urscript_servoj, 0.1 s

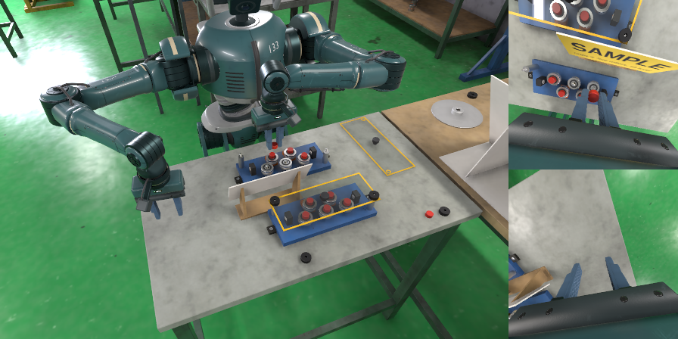R joints 107 70 -104 109 -84 90 -132, 420 -343 991, 1 1 -100, -17 -98 -1, 45. L joints 97 12 -82 111 -80 97 -81, 325 -19 1034, 1 1 -100, -1 -100 -1, 19. Torso joints 387. Base. Camera 972 -291 1656, -66 21 -72, 34 94 -3
servoj([1.8700, 1.2220, -1.8076, 1.8987, -1.4599, 1.5703, -2.3011]) # right
rq_move(152) # right
servoj([1.6964, 0.2162, -1.4237, 1.9367, -1.3997, 1.6961, -1.4121]) # left
rq_move(211) # left
set_torso([0.387])
set_base([0.000, 0.000, 0.0000])

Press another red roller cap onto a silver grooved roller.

servoj([1.8698, 1.2207, -1.8075, 1.8977, -1.4599, 1.5705, -2.3009]) # right
servoj([1.6421, 0.1865, -1.4782, 2.0264, -1.4596, 1.6399, -1.3050]) # left
rq_move(234) # left
